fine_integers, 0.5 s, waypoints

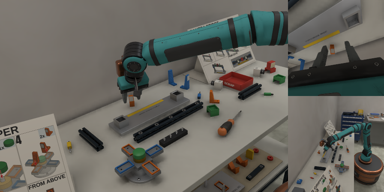R 706 483 118, 43 -9 -90, 21 98 1, 48. Camera -116 944 620, 75 -47 -47, -57 -81 -9
70589,48296,11846,2890,26748,-574,4784

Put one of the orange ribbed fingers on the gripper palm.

81254,42672,8142,7375,25662,-1784,4784
